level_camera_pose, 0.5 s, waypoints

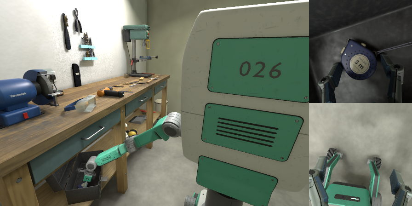R 547 759 909, 0 100 0, 90 0 -44, 116. L -492 943 860, -34 94 -6, -17 0 99, 81. Base. Camera 958, 1 31 95, 100 -3 0
R637690477500600500590500456116 L377736465466594494483500599081 B500500500

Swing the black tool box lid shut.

L378709465436576490484500599082
